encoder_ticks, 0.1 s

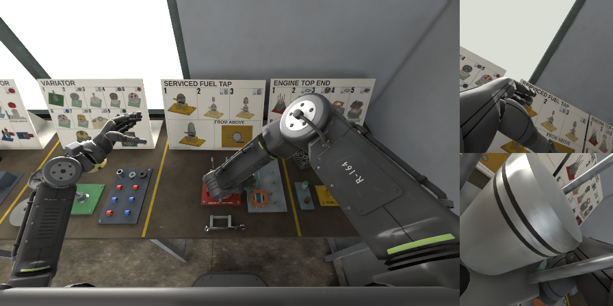R joints 87 -7 -141 89 67 -81 145, 443 -58 43, -6 -22 -97, 77 -63 9, 2, tips 14 27 91, 16 46 93, 5 37 54, -8 35 48, -18 35 44. L joints -7 33 14 116 84 -38 31, 504 256 299, 38 -90 -22, -92 -35 -17, 81, tips 13 10 103, 18 -89 104, 3 -89 105, -11 -90 102, -24 -88 86. Torso joints 815. Base. Head 0 53. Camera 127 1 677, 60 0 -80, 0 -100 0
3035,1969,446,3060,2815,1131,3700,2,14,27,91,16,46,93,5,37,54,-8,35,48,-18,35,44,1974,2424,2207,3372,3008,1618,2405,81,13,10,103,18,-89,104,3,-89,105,-11,-90,102,-24,-88,86,815,0,0,2048,2047,2648

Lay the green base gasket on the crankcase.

3092,2012,466,3160,2756,1150,3636,0,15,33,88,17,40,89,5,37,54,-9,35,48,-18,34,44,1974,2425,2207,3375,3005,1618,2410,81,13,10,103,18,-89,104,3,-89,105,-11,-90,102,-24,-88,86,813,0,0,2048,2047,2648
